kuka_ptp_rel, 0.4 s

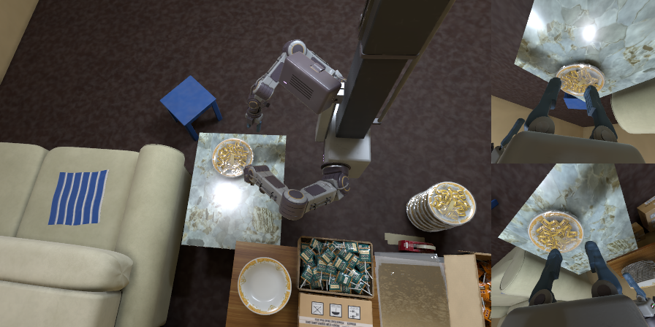R joints 131 22 53 102 45 -31 108, 413 -84 647, 9 27 -96, -92 38 2, 36. L joints 140 34 37 113 35 -28 106, 397 157 630, 11 -30 -95, 89 45 -3, 36. Torso joints 108. Base. Camera 211 595 1987, 15 -34 -93, -99 -12 -12

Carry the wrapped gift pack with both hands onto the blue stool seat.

R: PTP_REL {A1 -4.24, A2 3.06, A3 -3.36, A4 1.45, A5 -9.01, A6 6.59, A7 -16.19}
L: PTP_REL {A1 -5.39, A2 1.05, A3 -1.62, A4 -0.44, A5 -8.34, A6 5.82, A7 -15.40}
